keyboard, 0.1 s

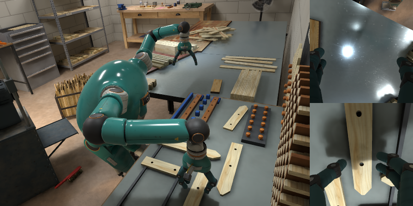R 82 635 515, 0 100 0, -89 0 46, 53, tips 0 -36 145, 12 35 147, -12 35 146. L 154 547 1446, 0 100 0, -99 0 14, 126, tips 0 75 145, 12 -74 147, -12 -74 147. Base. Camera 691, -5 50 86, 100 9 0

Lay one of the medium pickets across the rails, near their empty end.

R> f7
